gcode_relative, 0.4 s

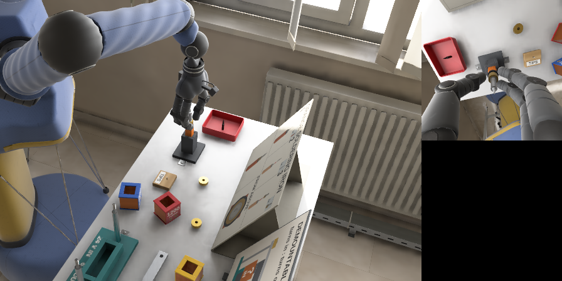R 562 -304 142, -1 -1 -100, -72 -69 1, 23, tips 0 -23 176, 15 22 178, -15 22 178. Camera 409 -1487 1182, 13 71 -69, 99 -13 5

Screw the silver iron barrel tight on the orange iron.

G91 G1 X-1.7 Y1.9 Z-0.7 A0.2 B0.0 C41.7 S22.4
